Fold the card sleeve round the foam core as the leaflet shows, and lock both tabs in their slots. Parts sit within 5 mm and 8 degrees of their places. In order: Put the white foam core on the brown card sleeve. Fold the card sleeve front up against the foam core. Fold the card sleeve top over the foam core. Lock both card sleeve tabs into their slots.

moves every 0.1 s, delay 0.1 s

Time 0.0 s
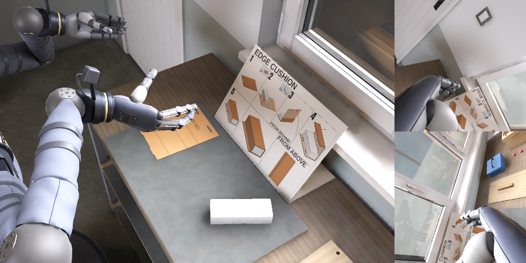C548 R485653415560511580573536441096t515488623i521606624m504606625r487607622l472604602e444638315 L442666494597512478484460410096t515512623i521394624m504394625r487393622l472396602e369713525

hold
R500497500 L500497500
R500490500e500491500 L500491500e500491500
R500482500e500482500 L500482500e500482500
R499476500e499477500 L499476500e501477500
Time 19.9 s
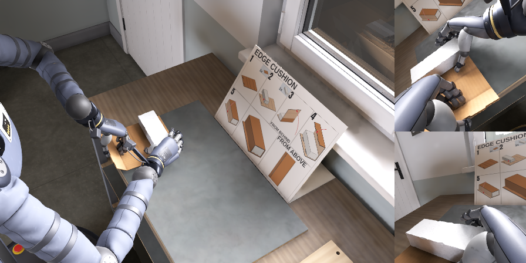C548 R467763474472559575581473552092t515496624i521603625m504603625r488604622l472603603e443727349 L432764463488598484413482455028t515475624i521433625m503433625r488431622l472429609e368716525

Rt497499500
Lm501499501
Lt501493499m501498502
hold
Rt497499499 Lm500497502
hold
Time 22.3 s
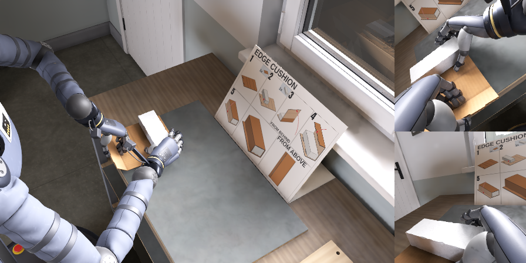C548 R467763474472560575581473552091t516497624i521603625m504603625r488604622l472603603e443727349 L432764463487598484413481455026t515474624i521433625m504433625r488431622l472429609e368716525

Lm500494503
L501502501t499497500
Rt497498499
hold
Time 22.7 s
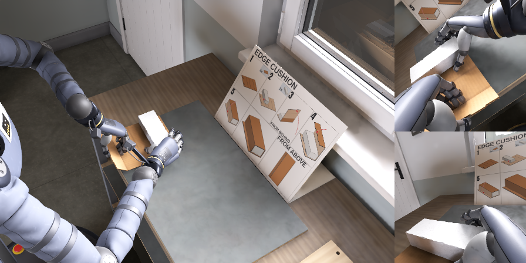C548 R467763474472560575581473552091t516497625i521603625m504603625r488604622l472603603e443727349 L432764463487598484413481455027t515475624i521433625m504432626r488431622l472429609e368716525

hold
hold
Lt500495499
Lm499494502
hold
Lm500494501
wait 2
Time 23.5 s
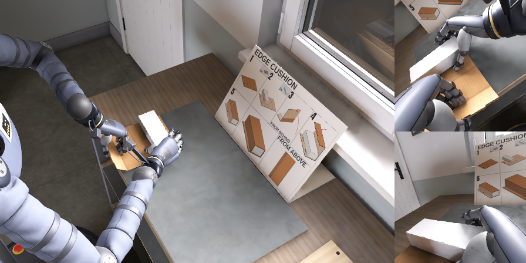C548 R467763474472559575581473551091t516497624i521603625m504603625r488604622l472603603e443727349 L432764463487598484413481455028t514475625i521433625m504432625r488431622l472429609e368716525

hold
Lt501495499
Lm500495502
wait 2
Lm500496502
hold
Lt501495498
hold
Lt500497499i500505500m500503501r500505500l500505500
L502502502500499499500t500501500m500504500
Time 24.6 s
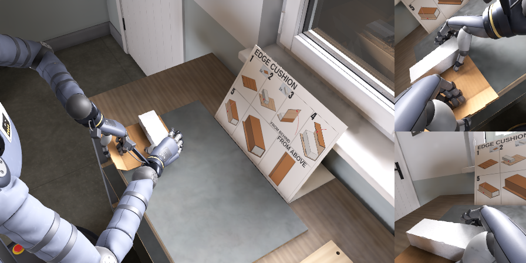C548 R467763474472559575581473551091t516497624i521603625m504603625r488604622l472603603e443727349 L432764463487598484413481455027t515474624i521433625m504432625r488431622l472429609e368716525

Li500505500m500505500r500505500l500505500
L501503501501500499500i500505500m500505500r500505500l500506500
L502502501t500499500i500505500m500502500r500505500l500506500
L502501501501500499500i500505500m500499500r500505500l500506500
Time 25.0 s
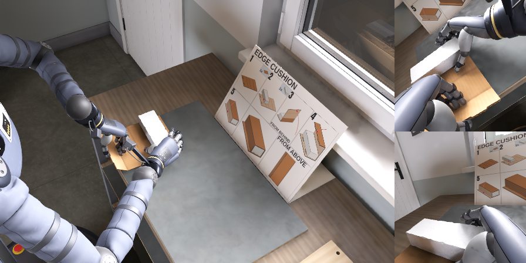C548 R467763474472559575581473552091t516497624i521603625m504603625r488604622l472603603e443727349 L433765463489598485413483455026t515479624i521439626m504437625r488438622l472436609e368716525

L502501501500500498500i500506500r500505500l500506500
L502501501500500498500i500506500r500505500l500506500
L502501501501500499500i500507500r500506500l501505500
Rt498498499 L502501501501500499500t501485498i500505498m500501500r500502499l501500500
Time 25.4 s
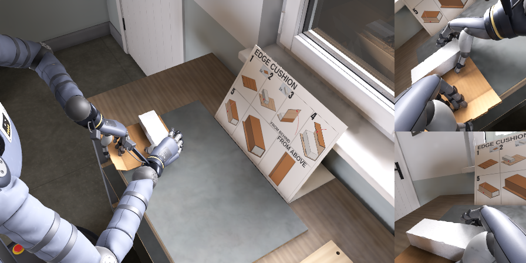C548 R467763474472559575581473551091t516497624i521603625m504603625r488604622l472603603e443727349 L433765464491599486412486455027t515482625i521444626m504437625r487443622l472444610e367717525

L502502502t503469492i499511494m500506498r501505498
L502501502498499504500t505455484i499516491m500509497
Rt498497500 L503501502495499509500t505457483i498519490m500508497r501505498
L504504502493500514500t504463485i496520490m500506498r501507497l500501500
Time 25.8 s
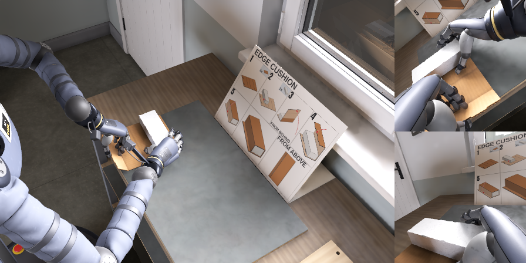C548 R467763474472560575581473551090t516498624i521603625m504603625r488604622l472603603e443727349 L434765464491599486412485454015t515474624i523448625m504442623r488445622l473444610e368716525

L502506500491501518500t502474490i492521490m501504499r501507497l500503500
R500503500 L501506501491501520500t503475489i495524488
L500507501491500520500m500504499
R499503500 L499507500491500518500
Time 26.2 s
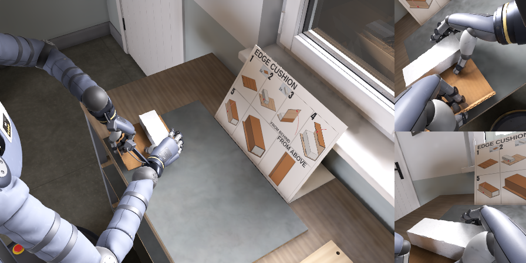C548 R468763474472559575581473551091t517497624i521603625m504603625r488604622l472603603e443727349 L436764465470592475418462457001t514463621i522448625m505446622r488447621l473447610e373714525

R500504500t495499499 L499505500492500516500
L499497500495501511500e510495500
R500504500t493501500 L499488500497501506500
R500503500500500499500t492502500 L502481502499501504500t506474489i497524487m501504498r500506497
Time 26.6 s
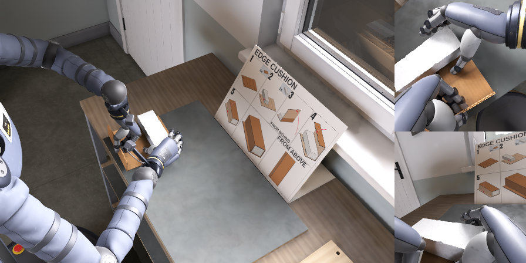C548 R467764474472559575581473552094t519494624i521603625m504603625r488604622l472603603e443727349 L436763465453581465428442462001t514463621i522449625m504447622r489448621l473447610e378713524

Rt491502500 L505478503499500503500t506472488i496527487m501507498l500504500
Rt490502500 L509479504499500502500
Rt488502500 L511482505t506471487i496528485m500507497
Rt487502499 L510487504
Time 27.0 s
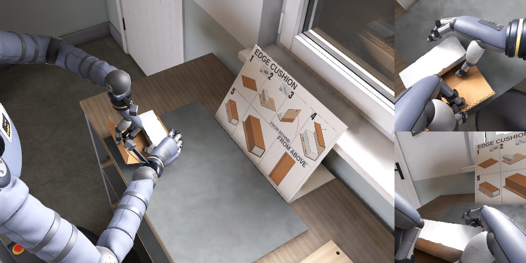C548 R467763474471559576581473552094t521494624i521603625m504603625r488604622l472603603e443727349 L438755467451579464430439463000t514463622i522450626m505448623r488449620l472450610e381710525

Rt486502499 L507492503t507469485i496528484m500508496r501504498
Rt485502499 L505496502
hold
Rt486502499
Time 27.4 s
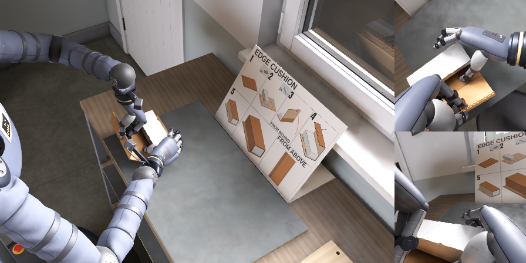C548 R467763474471559575581474552094t520495624i521603625m504603625r488604622l472603603e444727349 L441751468450579464430439463000t514463623i521451625m504449623r488450620l473451610e383708525

L500499500500500501500
Lt507469485m501508495r500503499
Rt487501499
hold
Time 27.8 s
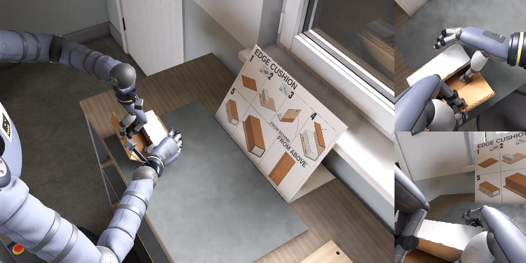C548 R467763474471559575581474552093t520495624i521603625m504603625r488604622l472603603e444727349 L441751468450579464430439463000t514463623i521451625m504449623r488450620l473451610e384708525

hold
hold
Lm501509494
Rt488501499
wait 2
Rt489501500 Lt508469486m500509495r500502499
Rt489502500
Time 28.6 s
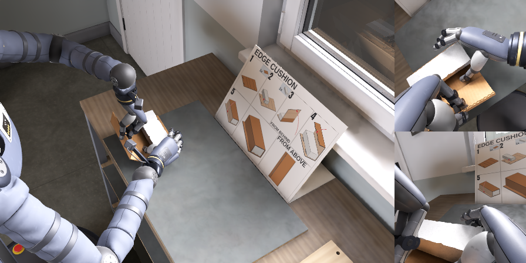C548 R467763474471559575581474552094t520494624i521603625m504603625r488604622l472603603e444727349 L441751468450579464430439463000t514463623i521451625m505450622r488450620l473451610e384708525

Rt489502500
R500506500
Rt489501499 Lm499510494
hold
hold
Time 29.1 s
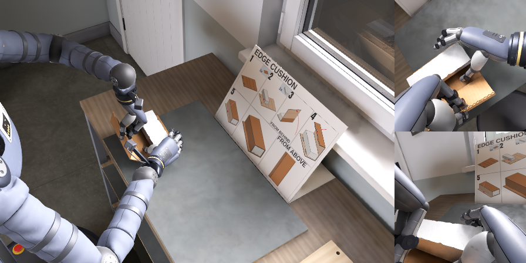C548 R467763474471559575581474552093t521495624i521603625m504603625r488604622l472603603e444727349 L441751468450579464430439463000t514463623i521451625m502449623r488450620l473451610e384708525

hold
Rt489502500
hold
Lm503511493r501502500
Rt488502500
hold
